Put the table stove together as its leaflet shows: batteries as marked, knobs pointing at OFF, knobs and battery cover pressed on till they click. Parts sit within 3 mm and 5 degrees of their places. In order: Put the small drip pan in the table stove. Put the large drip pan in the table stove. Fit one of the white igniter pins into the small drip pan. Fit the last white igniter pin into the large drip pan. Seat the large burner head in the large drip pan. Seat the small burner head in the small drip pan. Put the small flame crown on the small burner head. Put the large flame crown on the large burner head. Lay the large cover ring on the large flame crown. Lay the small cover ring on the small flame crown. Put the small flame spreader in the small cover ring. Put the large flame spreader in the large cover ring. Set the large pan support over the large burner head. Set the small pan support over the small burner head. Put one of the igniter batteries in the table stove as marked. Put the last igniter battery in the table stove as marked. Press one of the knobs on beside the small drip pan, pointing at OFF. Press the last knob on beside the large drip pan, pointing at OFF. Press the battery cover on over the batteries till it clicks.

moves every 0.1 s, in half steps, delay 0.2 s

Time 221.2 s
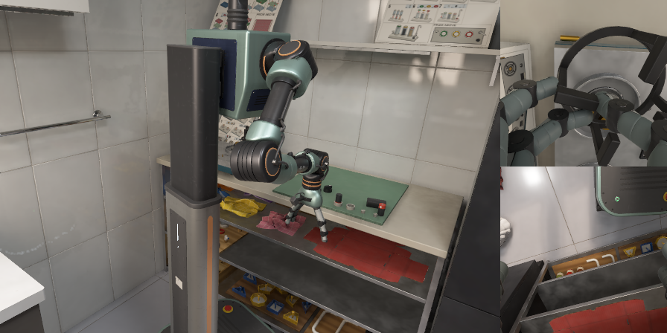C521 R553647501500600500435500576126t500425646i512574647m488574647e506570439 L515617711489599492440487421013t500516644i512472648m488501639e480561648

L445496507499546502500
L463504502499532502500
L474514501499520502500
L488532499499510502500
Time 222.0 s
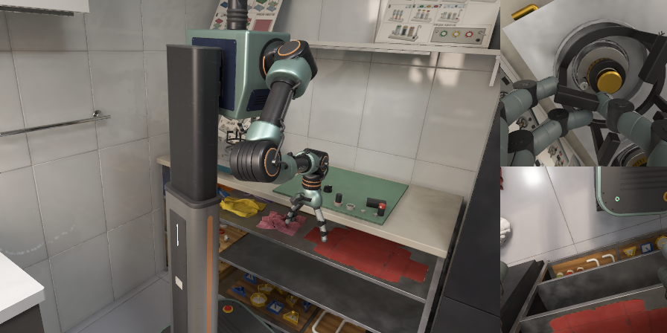C521 R553647501500600500435500576126t500425646i512574647m488574647e506570440 L499625715486599497412486455013t500516644i512472648m488501639e467567648

hold
L500494497
hold
hold
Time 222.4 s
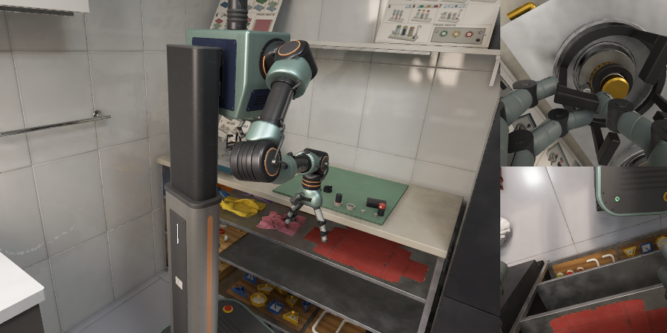C521 R553647501500600500435500576126t500425646i512574647m488574647e506570440 L499629714486599498412487455013t500516644i512472648m488501639e467568647

L500496497500500500500
L500498497
L497500498501500498500
L498500496500502497500
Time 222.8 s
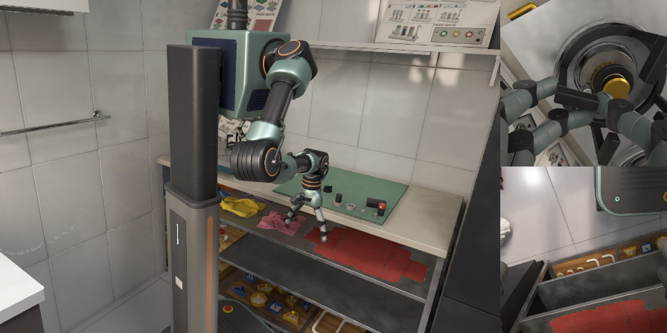C521 R553647501500600500435500576126t500425646i512574647m488574647e506570440 L499629715487599498411487455013t500516644i512472648m488501639e467568647

L498500496500502497500
L498500496
L497502498501500498500
L498504499
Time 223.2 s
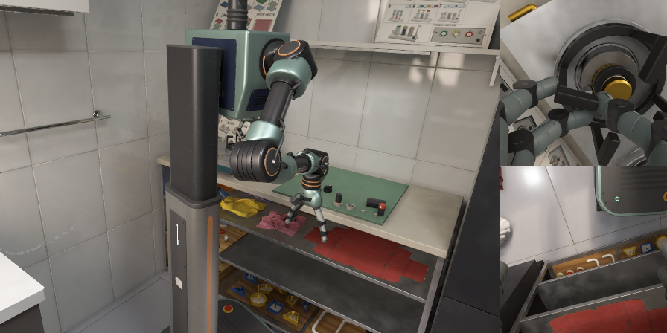C521 R553647501500600500435500576126t500425646i512574647m488574647e506570440 L499630714489599498411489456013t500516644i512472648m488501639e466568647

L498506499
L500506497
L501506498
L501510498
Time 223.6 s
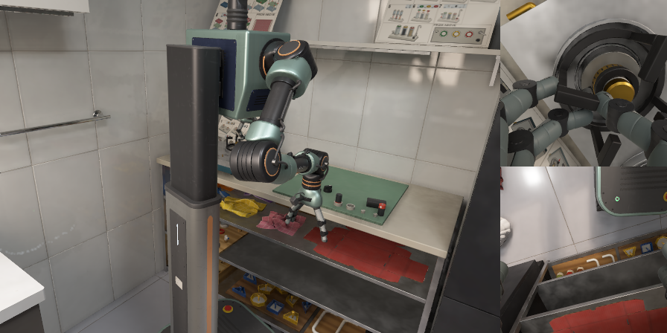C521 R553647501500600500435500576126t500425646i512574647m488574647e506570440 L499632715490599498411490456013t500516644i512472647m488501639e466569647

L500512497
L499496502
L498494503
L498496503
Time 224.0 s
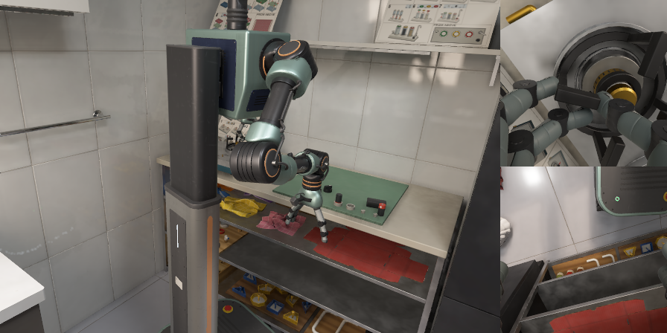C521 R553647501500600500435500576126t500425646i512574647m488574647e506570440 L499633714490599498411490456013t500516644i512472647m488501639e466569646

hold
hold
hold
L496494502
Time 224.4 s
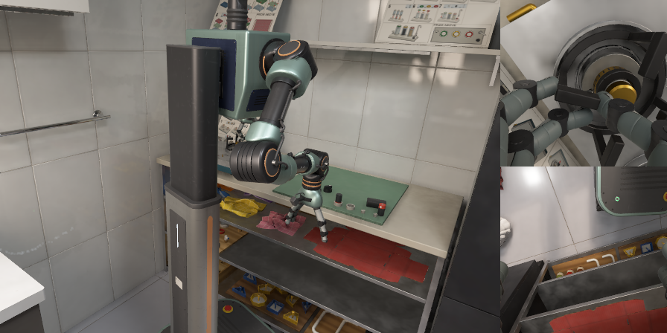C521 R553647501500600500435500576126t500425646i512574647m488574647e506570440 L499633714490599498411490456013t500516644i512472647m488501639e466569647

L496490502
L497488500t500478490i500535485
L500488497
L500486497
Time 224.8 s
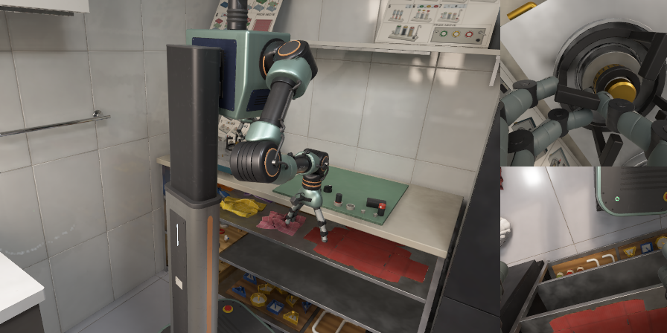C521 R553647501500600500435500576126t500425646i512574647m488574647e506570440 L499632715490599498411490456013t500516644i512472647m488501639e466568647

L500484497
L500486497
hold
hold
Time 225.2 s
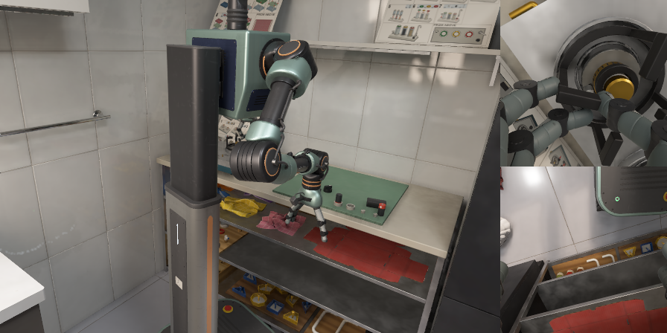C521 R553647501500600500435500576126t500425646i512574647m488574647e506570440 L499630715490599498411490456013t500517645i512473647m488501639e466568647

hold
hold
L499492494
L500492493
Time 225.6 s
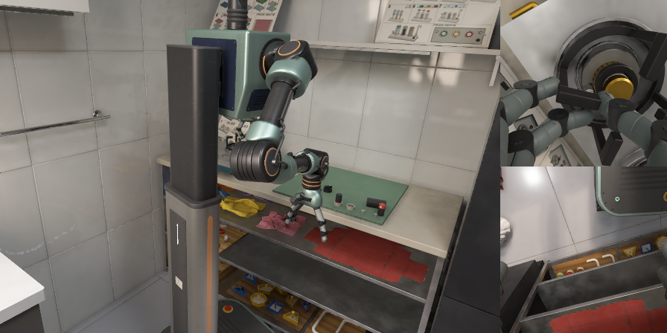C521 R553647501500600500435500576126t500425646i512574647m488574647e506570440 L499630715490599498411490456013t500517645i512473647m488501639e466568647

hold
hold
hold
L500496497500500503500
